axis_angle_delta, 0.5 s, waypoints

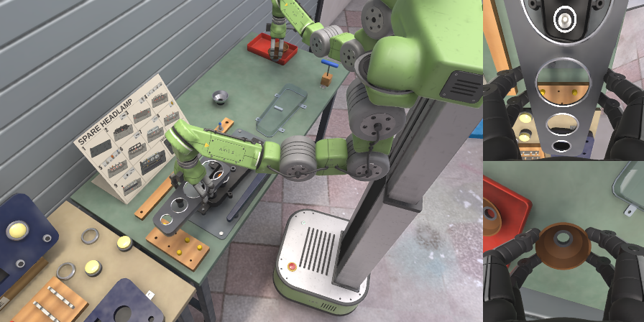R 471 -545 124, 0 0 -100, -24 97 0, 54, tips 19 -35 146, 18 35 146, -18 37 146, -18 -36 146. L 513 297 159, 0 0 -100, -97 26 0, 91, tips 18 54 147, 18 -53 147, -18 -51 147, -18 52 146. Base. Camera 176 824 1094, 20 -58 -79, -95 -32 0

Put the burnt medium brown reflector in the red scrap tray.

right position: 0.0 -0.1 0.0; rotation: 1.00 -0.02 0.06 0.1; gripper: 3.9; thumb: -0.1 1.7 -0.3; index: 0.1 -2.4 -0.6; middle: 0.1 -2.6 -0.6; ring: 0.1 2.5 -0.6
left position: 0.0 -0.1 0.1; rotation: 0.96 0.02 0.27 0.1; gripper: 7.7; thumb: 0.0 -3.2 -0.3; index: -0.2 4.9 -0.8; middle: -0.1 4.5 -0.9; ring: -0.1 -4.2 -0.8
base: 6.7 -12.1 0.1
